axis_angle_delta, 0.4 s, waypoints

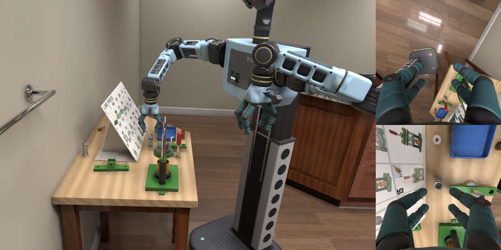R 363 -339 869, -1 0 -100, -89 45 1, 40, tips 18 -28 131, 19 28 131, -19 28 131, -19 -28 131. L 303 277 1115, -1 0 -100, 98 -18 -1, 54, tips 18 35 131, 19 -35 131, -19 -36 131, -19 35 131. Base. Camera 931 864 1455, -50 -77 -39, -85 52 6

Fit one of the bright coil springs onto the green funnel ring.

right position: 0.0 0.4 -4.4; rotation: -0.46 -0.75 -0.47 0.6; gripper: 4.0; thumb: 0.0 0.0 0.0; index: 0.0 0.0 0.0; middle: 0.0 0.0 0.0; ring: 0.0 0.0 0.0
left position: 0.0 0.0 0.0; index: 0.0 0.0 0.0; middle: 0.0 0.1 0.0; ring: 0.0 0.0 0.0
base: 0.0 0.0 0.0
